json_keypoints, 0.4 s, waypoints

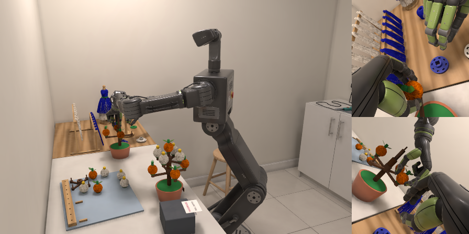R 555 -59 141, 27 56 -78, 18 77 61, 20, tips 15 29 124, 24 64 126, 7 65 125, -10 40 66, -22 39 60. L 576 68 154, -4 3 -100, -78 62 5, 31, tips 16 -22 124, 25 -68 126, 5 -69 126, -10 -43 56, -22 -42 51. Base. Camera -263 1544 721, 29 -91 -29, -95 -30 -1
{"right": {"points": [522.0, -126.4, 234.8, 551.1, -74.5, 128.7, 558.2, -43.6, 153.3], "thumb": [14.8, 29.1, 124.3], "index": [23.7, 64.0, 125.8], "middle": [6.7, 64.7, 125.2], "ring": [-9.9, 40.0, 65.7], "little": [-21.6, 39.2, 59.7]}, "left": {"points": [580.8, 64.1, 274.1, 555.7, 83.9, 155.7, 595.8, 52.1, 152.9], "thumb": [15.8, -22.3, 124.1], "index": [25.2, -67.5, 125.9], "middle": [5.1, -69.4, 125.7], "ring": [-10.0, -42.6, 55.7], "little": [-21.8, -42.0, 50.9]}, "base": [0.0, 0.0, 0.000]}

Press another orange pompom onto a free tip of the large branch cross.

{"right": {"points": [521.1, -125.3, 235.6, 550.3, -73.9, 129.2, 557.3, -42.3, 154.3], "thumb": [14.8, 28.3, 124.4], "index": [23.7, 63.5, 125.4], "middle": [6.8, 64.8, 125.2], "ring": [-9.9, 40.1, 65.2], "little": [-21.3, 39.2, 59.7]}, "left": {"points": [580.3, 65.6, 276.2, 561.3, 79.4, 157.1, 590.2, 56.6, 155.5], "thumb": [19.5, -58.0, 111.5], "index": [21.2, -46.6, 118.8], "middle": [6.0, -52.0, 119.4], "ring": [-10.1, -42.5, 55.8], "little": [-21.1, -41.0, 52.0]}, "base": [0.1, 0.0, -0.001]}
